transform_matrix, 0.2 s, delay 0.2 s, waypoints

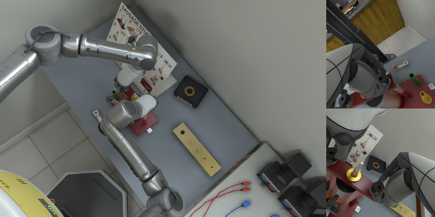R 583 14 263, 0 0 -100, 99 -12 0, 12, tips 15 31 134, 16 70 135, 7 49 68, -11 47 60. L 607 145 262, 0 0 -100, 100 -9 0, 21, tips 15 -32 134, 26 -69 135, 7 -71 135, -11 -47 60. Base. Camera 324 -216 1340, 27 15 -95, 65 -76 7
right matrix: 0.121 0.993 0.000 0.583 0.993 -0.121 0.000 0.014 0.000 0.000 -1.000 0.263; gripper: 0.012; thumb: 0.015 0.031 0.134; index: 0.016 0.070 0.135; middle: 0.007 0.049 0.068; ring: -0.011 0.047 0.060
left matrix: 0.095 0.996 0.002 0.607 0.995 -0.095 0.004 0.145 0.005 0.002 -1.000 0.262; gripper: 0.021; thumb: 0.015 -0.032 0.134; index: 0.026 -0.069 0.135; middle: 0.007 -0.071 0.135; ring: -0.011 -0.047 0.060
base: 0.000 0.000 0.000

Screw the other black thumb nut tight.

right matrix: -0.053 0.999 -0.002 0.583 0.999 0.053 -0.001 0.014 -0.001 -0.002 -1.000 0.264; gripper: 0.014; thumb: 0.015 0.030 0.134; index: 0.017 0.071 0.135; middle: 0.007 0.048 0.068; ring: -0.011 0.046 0.061
left matrix: -0.081 0.997 -0.001 0.606 0.997 0.081 0.004 0.144 0.004 -0.001 -1.000 0.263; gripper: 0.024; thumb: 0.016 -0.031 0.134; index: 0.026 -0.070 0.135; middle: 0.007 -0.072 0.136
